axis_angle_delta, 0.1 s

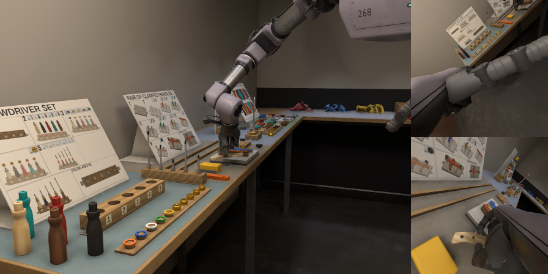R 143 -572 891, 1 0 -100, -55 -84 0, 9, tips 14 28 108, 22 60 109, 5 44 66, -11 40 59, -27 37 54. L 390 329 1122, -9 15 -99, -49 85 17, 76, tips 122 -1 32, 30 -143 97, 5 -40 64, -11 -38 59, -27 -36 55. Base. Camera 859 500 1196, -50 -85 -18, -86 51 0

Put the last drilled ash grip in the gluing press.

right position: 0.5 -0.3 3.6; rotation: 0.10 0.16 -0.98 2.5; gripper: 0.0; thumb: 0.2 0.9 -0.3; index: -0.1 -0.7 -0.4; middle: 0.0 0.0 -0.3; ring: 0.0 0.1 -0.2; little: 0.0 0.1 -0.2
left position: 0.0 0.0 0.0; thumb: 0.0 0.0 0.0; index: 0.0 0.0 0.0; middle: 0.0 0.0 0.1; ring: 0.0 0.1 0.0; little: 0.0 0.1 0.1
base: 0.0 0.0 0.0
